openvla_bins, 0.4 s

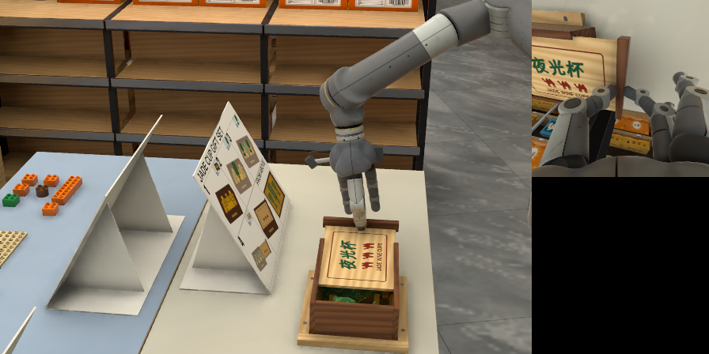R 206 88 1799, 15 96 23, 14 -25 96, 8, tips 0 -17 176, 30 95 176, 0 14 177, -30 95 176. Camera 951, -1 -90 -43

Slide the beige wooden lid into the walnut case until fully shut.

123 145 92 128 128 128 0 128 128 128 128 128 128 128 128 128 128 128 128
